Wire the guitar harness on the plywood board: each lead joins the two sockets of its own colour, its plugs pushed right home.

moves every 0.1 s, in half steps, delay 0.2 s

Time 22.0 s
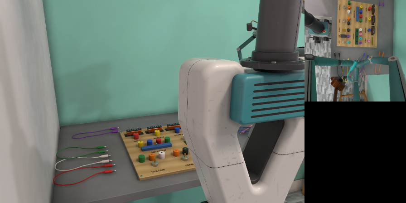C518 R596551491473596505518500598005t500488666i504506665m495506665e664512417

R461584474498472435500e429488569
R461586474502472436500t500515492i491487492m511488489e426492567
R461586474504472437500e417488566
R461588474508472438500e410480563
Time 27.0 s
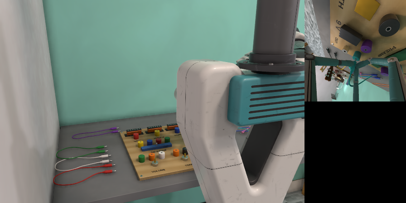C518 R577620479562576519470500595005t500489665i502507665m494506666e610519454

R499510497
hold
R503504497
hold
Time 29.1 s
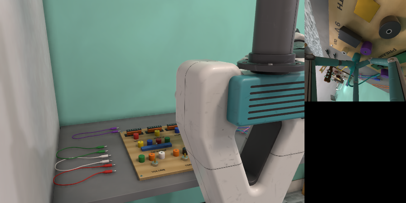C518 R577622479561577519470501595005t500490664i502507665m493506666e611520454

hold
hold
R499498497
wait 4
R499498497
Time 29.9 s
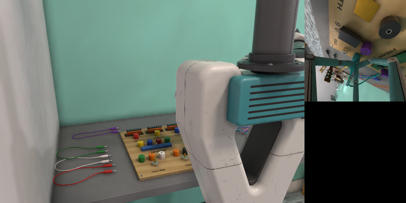C518 R577622479561577519470501595005t500490664i502507665m493506666e611519454

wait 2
R501500498501500503500i489489490
R501500498500500506500t500511495i493491493m511491492
R503500499498500510500t500503499i502496498m503496497
R503498497496500516500t500497503i509500502m495500501
R503494497492500525500t500496503i510501502m494501501
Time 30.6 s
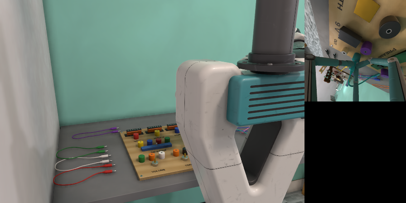C518 R577622479560578519470500595005t500490664i502508666m493506666e612519454

R504490495488500536500t500496503i510501503m494500502
R504486495487500544500t500497502i504500501m496500501
R502482494486500546500t500499500
R501482496486500546500i499500500m501500500
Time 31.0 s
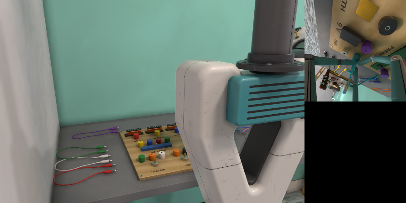C518 R576622478552584517470500595014t500486667i511508667m489507667e621519451

R501480498487500544500t500501499
R499480497485500543500e587504445
R499480497485500542500e578502445
R499482497488500536500
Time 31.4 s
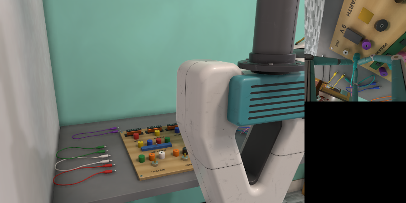C518 R575620477525596508470500595017t500485668i513508668m487507668e638519442

R497484497491500527500
R497490497495500517500
hold
hold
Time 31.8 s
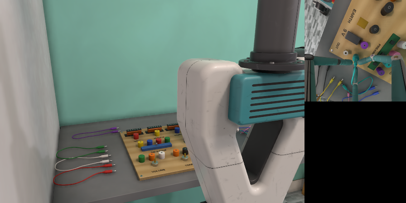C518 R574618477504600501470500595016t500485667i513508668m488507668e649519434

hold
R497494497t500503500i497498500m503499500
R497492497t500505500i496497500m504498500
Rt500505500i495497500m504497500
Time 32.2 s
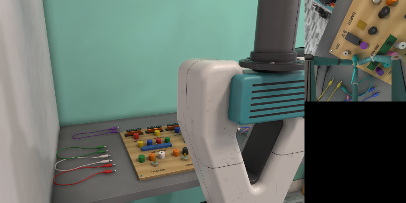C518 R574617477500600500470500595016t500485667i513508668m488507668e651520433

R497496497t500505500i495497500m504497500
R499500497t500505500i495497500m505497500
R499502497t500505500i495497500m501500500
R499502497t500504497i494497496m506497496
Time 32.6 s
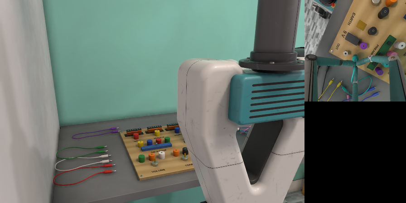C518 R573617477500600500470500595006t500491667i508505668m491505668e651519433

Rt500514490i483490487m518490487
Rt500522482i473484477m528484477
Rt500524480i470483474m531482474
Rt500523482m531482475
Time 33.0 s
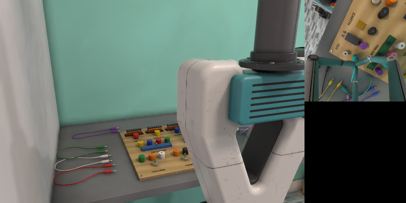C518 R573617477500600500470500595002t500494667i506504668m492504667e650520433

hold
R500502494i470482475
R500504489
R501508487
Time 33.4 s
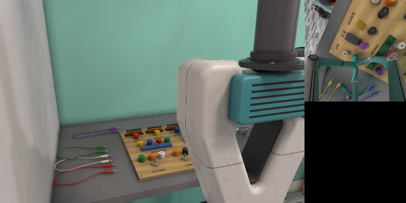C518 R573617477500600500470500595001t500496665i506504667m492505667e650520433

R502514486
R503518488
R502522490
R502524490
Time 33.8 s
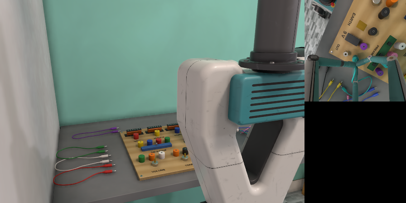C518 R573617476500600501470499595001t500496664i506504667m492505667e651520433

R502524490
R502524490
hold
hold
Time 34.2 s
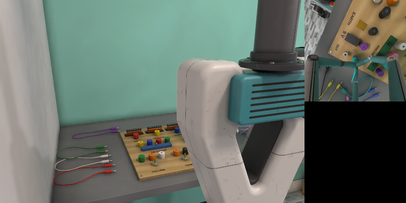C518 R573619476499600501470498595001t500496664i506505666m492505666e651520433

R503514488t500521485i471482477m530482477
R503506488t500513491i479487485m522486485
R503500488t500498499i496496495m506496496
R503494488t500486504i508504501m493503501
R502478490t500485504i511505502m491504502
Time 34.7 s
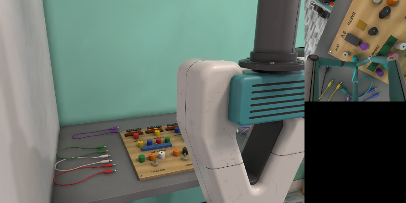C518 R573618476499600501470499595001t500496664i506505666m492505666e651521433

R501456492t500487504i512506502m489505502
R507422503500492500500t500496501i505503501m495503501
R519400512500482500500t500500499m499500500e518466477
R541410527501464498500t500501500i498499500
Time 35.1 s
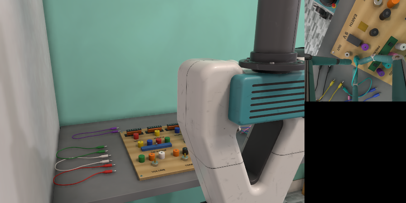C518 R574617475500600500470500595021t500482667i514508667m486508667e652520432

R560438539501448498500t500501500i499499500
R571470548500438500500
R578488553500434500500
R579498551500432500500
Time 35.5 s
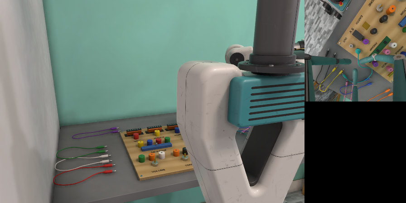C518 R579602479500600501454500589025t500481668i516510668m483509668e655516428

R579502551501430498500e515506484
R578506553501430498500
R578512553501430498500
R576524552501432498500
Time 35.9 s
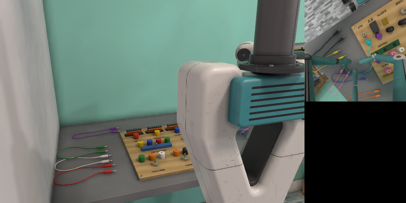C518 R591601487499600500427499568025t500481668i516509668m483509668e659518424

R571540548501436498500
R554564537501452498500
R536582523501468498500
R518576509503484499500
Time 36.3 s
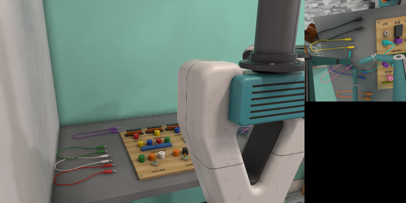C518 R606605497500600500404500529025t500481668i516509668m483509668e660519423

R506558502
R501530498502498501500e495502507
R499512497e497496503
Re496498505
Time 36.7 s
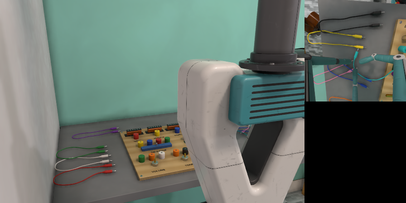C518 R611618501500600500401500516025t500481668i516509668m483509668e659523425

hold
hold
hold
R496504494498494499500
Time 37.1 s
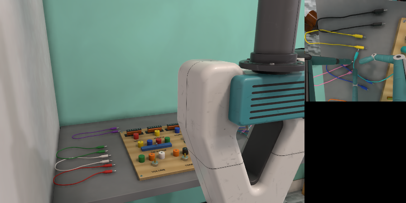C518 R611620501500600500401500515025t500481668i516509668m483509668e659522425

R495512491496488500500
R494524487489478500500
R494532487487474501500
R495542485485474500500
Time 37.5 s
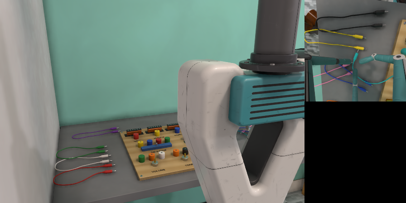C518 R611621500500600498401500511025t500481668i516509668m483509668e658523426

R494546487489478500500
R496544490494486500500
R498538495
R499528497
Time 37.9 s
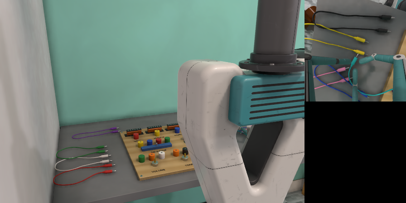C518 R610629498500600490400500497025t500481668i516509668m483509668e655524429

R499518497
hold
hold
hold
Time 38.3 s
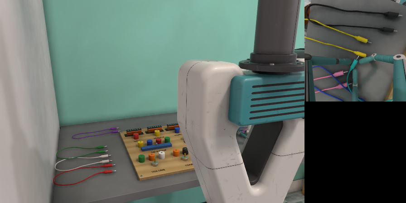C518 R610633497501599490400500495025t500481668i516509668m483509667e654526431

R500502496t500505500i496498500m504498500
R500504496
Rt500505500i496498500m504498501
Rt500504501i496497500m504498501
Rt500500501i500499500m500500501
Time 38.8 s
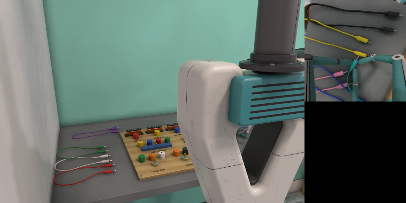C518 R610633498501600490400500495020t500484667i515508668m486508667e654526431

Rt500505497i494496496m506496497
Rt500511493i487492491m513492492
Rt500515490i483490488m517490488
Ri488490491m512490491
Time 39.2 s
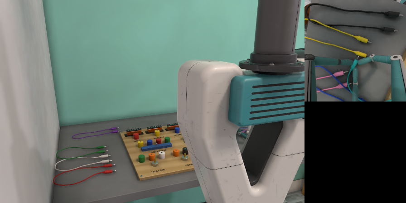C518 R610633498501600491400500495014t500487667i512507667m488507667e654526431

R497500497t500515492i490488493m510488493
hold
Rt500514493m509488493
hold
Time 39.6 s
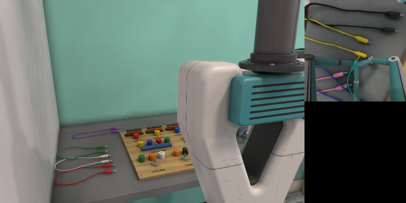C518 R610634497501600490400500495006t500489664i505507664m495507664e654527431

Ri491487492m509487492
hold
hold
R499498497
R499488497
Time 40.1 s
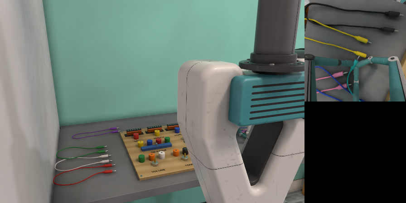C518 R610634497500600490400500495005t500489664i504506665m495506665e654527431

R499472497i492487492m508486492
R499442497e507480492
R500412496e512470487
R497380497500502500500i488490489m512490490e516464483
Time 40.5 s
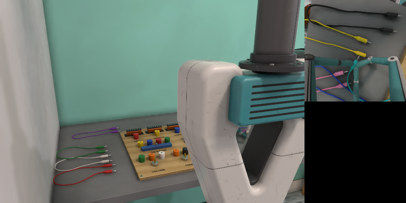C518 R610633497500600490400500495005t500489665i504506666m495506665e654526430

R493362497503506499500e514464482
R475370498511520500500e518472477
R456390502522536498500e518476477
R440422499529550497500e510482487
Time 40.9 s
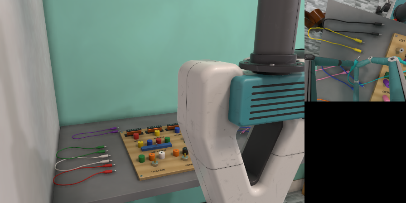C518 R610616497500600491400500496005t500489664i504507666m495507665e657521427

R430446502535558493500
R426464502536562491500
R423474504538564487500
R423482504536564484500
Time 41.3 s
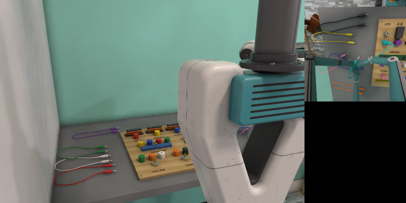C518 R600600499503600508403501525005t500489664i504507666m495507665e659517425

R423488504535564482500
R423492504534564479500
R423494504531564476500e388478580
R423498504529564471500
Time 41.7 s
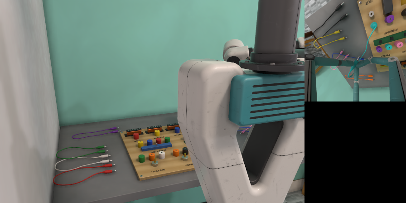C518 R588597502519595525419501559005t500489664i504507666m495507665e652515431

R423500504525564469500
R423504504522566466500
R426512502521564465500
R430534502516558465500e324534552
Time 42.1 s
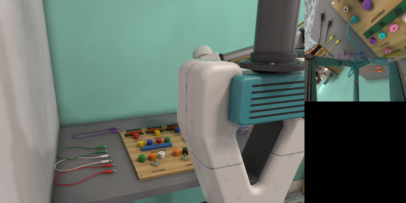C518 R578596503545585527447501585005t500489664i504507666m495507665e630511446

R440558499512550470500e337538536
R460584499508534480500e373538520
R479596498e420544511
R495586496e461542506
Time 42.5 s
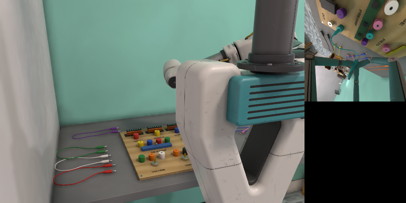C518 R569601503566574516475501597005t500489664i504507666m495507665e600515456

R501562496
R501532498
R499512497
R499502497
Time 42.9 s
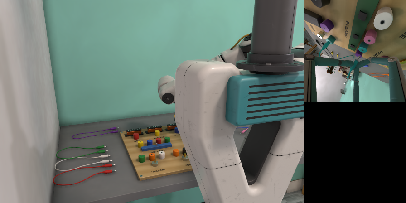C518 R567616503570570513483500598005t500489664i504507666m495507665e589522457

hold
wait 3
R492500493
R485502490
R483506489
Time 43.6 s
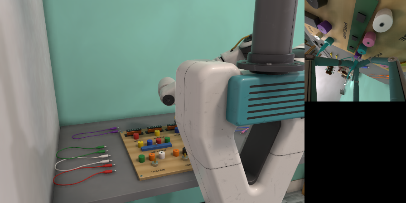C518 R567617503570570513482499598005t500489664i504507666m495507665e589523457

R486506492
R490506494
R491506496
R491506496
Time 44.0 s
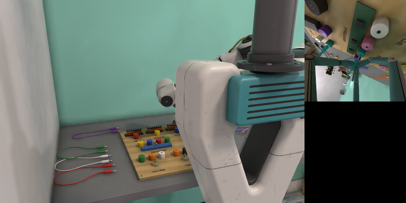C518 R565618502570570513482500598005t500489664i504507666m495507665e588524457

R491506496
R493502497499500502500
R495502496
R494500498499500502500
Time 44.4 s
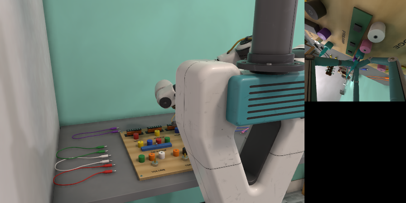C518 R563619502570570513482499598005t500489664i504507665m495507665e586525458

R494500498499500502500
R494498498499500504500
R494498498500500506500
R494498498500500506500
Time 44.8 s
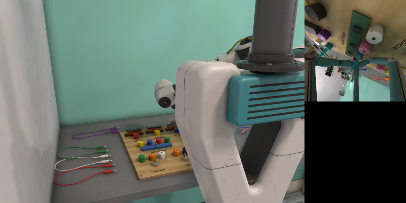C518 R562620501569571513482500598005t500489664i504507665m495507665e586525458

R492498499500500506500
R492498499
R492498499499500504500
R494498498499500504500
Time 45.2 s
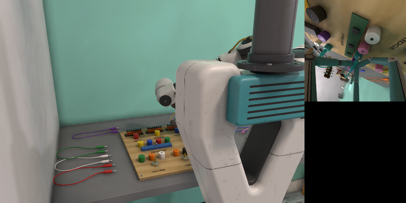C518 R561620501566574512482500598005t500489664i504507666m495507665e588524458

R494498498500500506500
hold
R496500499
R497502497
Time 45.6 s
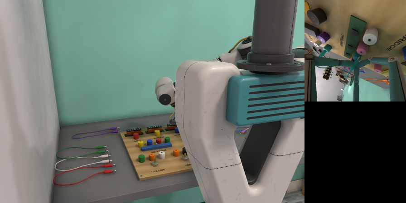C518 R560621502564576512482500598005t500489664i504507666m495507665e588524458

R499506497
hold
R503504499
R503502499
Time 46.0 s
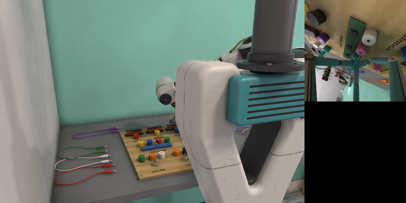C518 R559621502563577512482500598005t500489664i504507666m495507665e589525458

hold
hold
hold
hold
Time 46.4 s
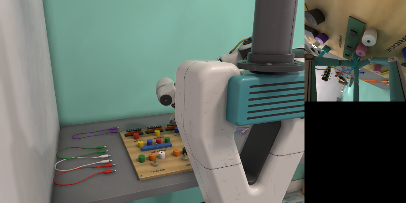C518 R560622502563577512482499598005t500489664i504507665m495507665e589525458

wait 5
R501494496
R501486496498500499500
R505470498500500496500
R509458499501500492500
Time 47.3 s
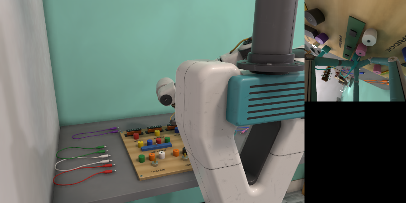C518 R560622502563577512482499598005t500490664i504507665m495507665e589525458

R518460499503500482500
R528468500505502472500e470492499
R530486501506502468500
R527498502505502472500
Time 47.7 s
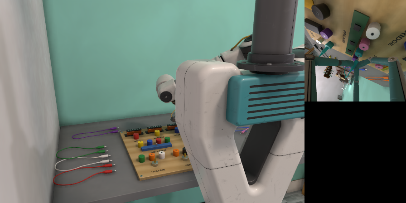C518 R562617502566574512482500598005t500490664i504507665m495507665e589523457

R518508499503500482500
R510510497
hold
hold
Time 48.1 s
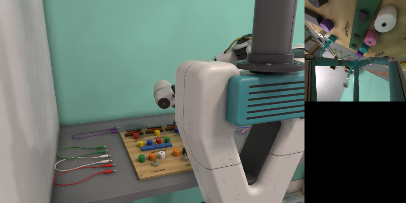C518 R567615502577562513483501599005t500490664i504507665m495507665e583524457

hold
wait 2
R499500497
R494506498500500504500
R492512499499500508500
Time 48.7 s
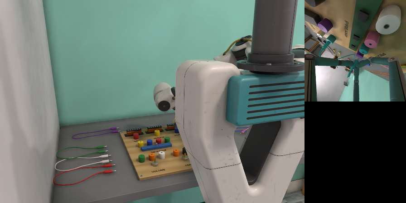C518 R568616502578561513483501599005t500490664i504507665m495507665e583525457

R490514498499500508500
R490512498
R489508496
R489506496
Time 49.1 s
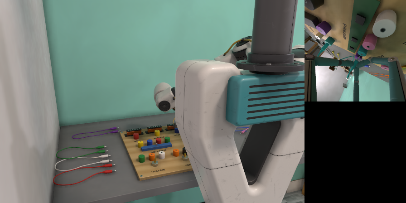C518 R567618503576564513483500599005t500490664i504507665m495507665e584526458

R489508496
R491510496
R491506496499500502500
R491502496
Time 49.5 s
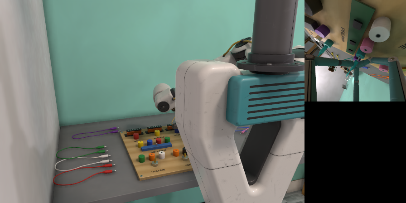C518 R565620502575565513483500599005t500490664i504507665m495507665e583527458

R489500496500500504500
R489498496500500506500
R486498497499500508500
R484498496498500510500
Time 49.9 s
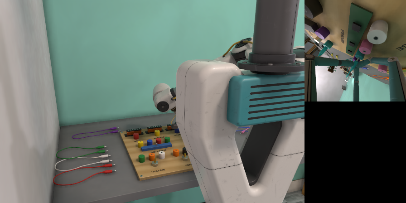C518 R564620502574566513483500599005t500489664i504507665m495507665e583527458

R483498495498500510500
R483498493497500512500
R483500493498500510500
R485500494498500510500t500512494i491489491m511490491
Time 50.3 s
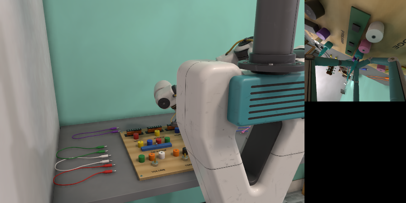C518 R563620502571569512483500599005t500490664i503507666m495507665e585526458

R485500494498500510500t500509497i494490494m508492494
R487502495t500506499i498492496m504494497
R490504494498500506500
hold
